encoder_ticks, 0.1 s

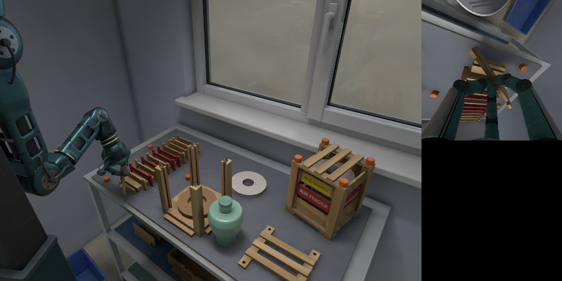R joints 9 -9 116 -28 -110 -68, 338 -71 117, 26 10 -96, 58 78 24, 1, tips 0 -6 149, 12 7 152, -6 3 149. Torso joints 823. Base. Camera -435 -560 775, 83 15 -53, 16 -99 -4
2155,1943,3364,1725,792,1277,1,0,-6,149,12,7,152,-6,3,149,823,0,0,2048

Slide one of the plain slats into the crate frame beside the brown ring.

2195,1918,3386,1787,766,1440,7,0,6,142,-13,-7,134,12,-7,136,823,0,0,2048
